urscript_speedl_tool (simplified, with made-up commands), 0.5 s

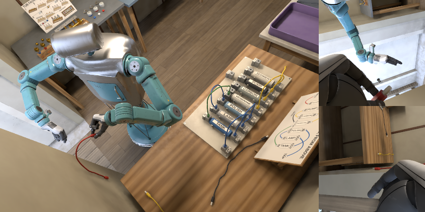R -804 953 340, -14 85 -51, 97 1 -26, 18, tips 15 24 124, 15 70 125, 7 43 74. L -452 733 281, -60 54 -58, 70 1 -71, 3, tips 16 -34 124, 16 -59 126, 7 -45 62. Base. Camera 1147, -18 87 47, 98 20 0

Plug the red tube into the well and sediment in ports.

right: speedl(in_tool([0.000, 0.000, 0.000, 0.00, 0.00, 0.00]), a=5)
right: rq_move(209)
right: set_thumb([0.000, 0.000, 0.000])
right: set_index([0.000, 0.000, 0.000])
right: set_middle([0.000, 0.000, 0.000])
left: speedl(in_tool([-0.003, -0.008, -0.006, 0.02, -0.02, 0.02]), a=5)
left: rq_move(255)
left: set_thumb([0.000, 0.000, 0.000])
left: set_index([0.000, 0.000, 0.000])
left: set_middle([0.000, 0.000, 0.000])
set_base([0.000, 0.000, 0.000])
